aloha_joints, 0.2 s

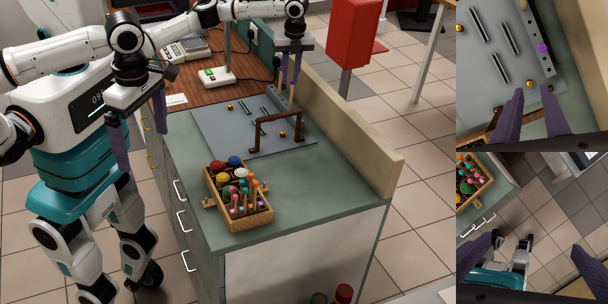R joints 152 25 -123 82 -37 100 -135, 410 -158 422, 0 0 -100, 0 -100 0, 128. L joints 114 62 -105 58 96 -101 -63, 490 553 225, -1 1 -100, 85 53 -1, 27. Torso joints 400. Base. Camera 905 -733 1024, -35 68 -64, 89 45 -1
[1.987, 1.078, -1.840, 1.009, 1.670, -1.771, -1.105, 0.21, 2.656, 0.436, -2.146, 1.433, -0.648, 1.739, -2.357, 1.00, 0.400, 0.000, 0.000, 0.000]

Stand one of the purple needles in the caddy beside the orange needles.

[1.979, 1.070, -1.853, 0.840, 1.654, -1.761, -1.268, 0.21, 2.656, 0.436, -2.146, 1.432, -0.647, 1.741, -2.358, 1.00, 0.399, 0.000, 0.000, 0.000]
